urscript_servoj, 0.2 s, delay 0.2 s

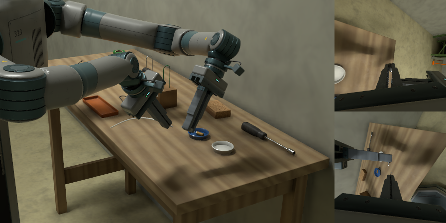R joints 93 43 -98 123 -107 48 116, 577 -45 133, 30 54 -78, -38 -69 -62, 2. L joints 78 15 -68 71 -76 87 -152, 650 -58 135, -26 -52 -82, -37 -73 58, 11. Torso joints 694. Camera 921 -1281 708, -24 89 -39, 96 27 2
servoj([1.6298, 0.7429, -1.7092, 2.1452, -1.8656, 0.8452, 2.0206]) # right
rq_move(251) # right
servoj([1.3580, 0.2571, -1.1930, 1.2346, -1.3242, 1.5145, -2.6577]) # left
rq_move(234) # left
set_torso([0.694])

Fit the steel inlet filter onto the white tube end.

rq_move(254) # right
servoj([1.3290, 0.2716, -1.1846, 1.2907, -1.3096, 1.5018, -2.6507]) # left
rq_move(255) # left
